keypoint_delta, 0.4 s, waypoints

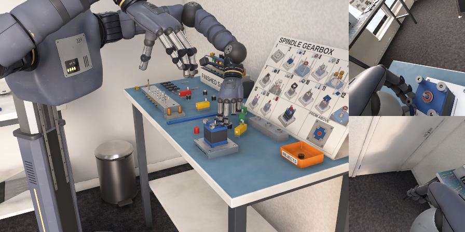R -25 192 730, 0 100 0, 87 0 -49, 96, tips 15 -12 123, 21 106 124, 4 106 125, -13 107 122, -28 104 102. L 139 467 1077, 0 100 1, 29 0 96, 6, tips 15 -36 125, 24 -58 126, 6 -58 126, -10 -43 55, -22 -42 50. Base. Camera 575, -2 38 92, 100 5 0

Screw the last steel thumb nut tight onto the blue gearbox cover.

R500500500 L499500499512499484491499517t499488496i499506498m500505498r500500500l500500500 B500500500
